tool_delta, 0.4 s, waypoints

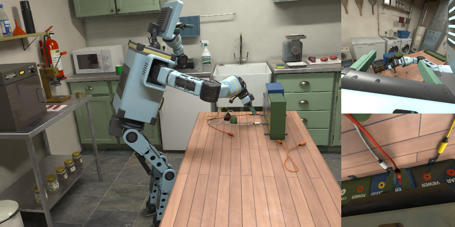R 456 622 1739, 49 87 -10, 20 0 98, 14. L 91 116 2083, 66 7 -75, -75 9 -65, 110. Base. Camera 682, -3 32 95, 100 8 0

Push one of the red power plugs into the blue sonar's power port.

R474501513500499501486 B500500500
